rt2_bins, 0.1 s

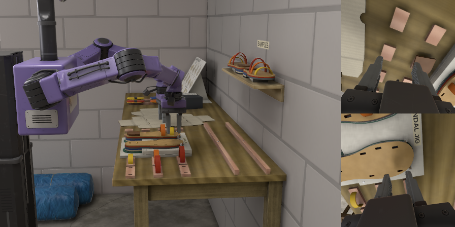R 512 4 99, 0 0 -100, 100 -1 0, 30. L 496 343 67, 0 0 -100, 17 -98 0, 60. Base. Camera 358 -1601 520, 9 97 -21, 100 -9 0

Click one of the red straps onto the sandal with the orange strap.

0 131 111 126 128 128 128 173 128 128 128 128 128 128 91 128 128 128
